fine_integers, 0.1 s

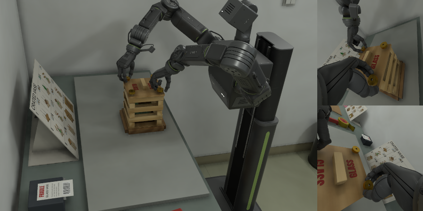R 525 -101 1055, -2 -2 -100, 81 59 -3, 20, tips 11 23 104, 21 54 106, 5 56 105, -8 33 51, -17 33 46. L 402 20 1060, -2 1 -100, -78 63 2, 32, tips 13 -17 104, 20 -61 105, 5 -62 105, -8 -34 53, -18 -33 48. Base. Camera 770 1274 1788, -24 -82 -53, -97 25 5
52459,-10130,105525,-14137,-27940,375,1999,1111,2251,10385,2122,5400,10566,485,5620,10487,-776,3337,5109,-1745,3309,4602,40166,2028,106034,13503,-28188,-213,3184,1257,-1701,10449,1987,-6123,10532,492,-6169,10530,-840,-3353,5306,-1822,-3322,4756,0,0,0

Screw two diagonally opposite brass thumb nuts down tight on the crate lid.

52495,-10177,105563,-22653,-21704,108,479,1352,3362,10123,1947,4645,10359,457,5033,10281,-878,3342,5005,-1732,3303,4514,40437,2041,106120,21755,-22636,-79,3157,1270,-1745,10451,1983,-6052,10529,491,-6121,10528,-842,-3360,5466,-1788,-3315,4785,9,7,-1
